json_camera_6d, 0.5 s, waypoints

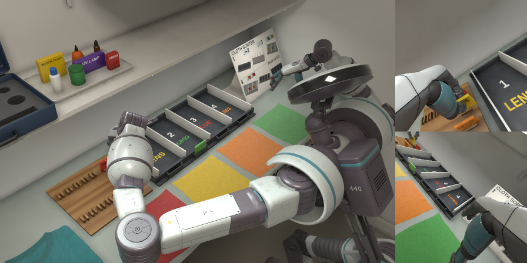R 436 -202 1783, -2 77 63, -93 -24 27, 119, tips 21 -14 152, 30 130 154, 6 130 155. L -304 85 1478, -3 77 64, 75 44 -49, 2, tips 21 -46 153, 30 -69 154, 6 -69 154. Base. Camera 1131, 2 -78 -63
{"right": {"position": [0.436, -0.202, 1.783], "rotation": [-0.357, 0.586, -0.728, -0.934, -0.239, 0.267], "gripper": 0.119, "thumb": [0.021, -0.014, 0.152], "index": [0.030, 0.130, 0.154], "middle": [0.006, 0.130, 0.155]}, "left": {"position": [-0.304, 0.085, 1.478], "rotation": [0.662, -0.461, 0.591, 0.749, 0.442, -0.494], "gripper": 0.002, "thumb": [0.021, -0.046, 0.153], "index": [0.030, -0.069, 0.154], "middle": [0.006, -0.069, 0.154]}, "base": [0.000, 0.000, 0.000]}

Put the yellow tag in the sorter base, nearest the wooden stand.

{"right": {"position": [0.436, -0.202, 1.783], "rotation": [-0.358, 0.586, -0.727, -0.934, -0.239, 0.266], "gripper": 0.119, "thumb": [0.021, -0.014, 0.152], "index": [0.030, 0.130, 0.154], "middle": [0.006, 0.130, 0.155]}, "left": {"position": [-0.107, 0.092, 1.503], "rotation": [0.658, -0.463, 0.594, 0.751, 0.466, -0.468], "gripper": 0.000, "thumb": [0.024, -0.070, 0.143], "index": [0.029, -0.053, 0.148], "middle": [0.007, -0.061, 0.150]}, "base": [0.000, 0.000, 0.000]}
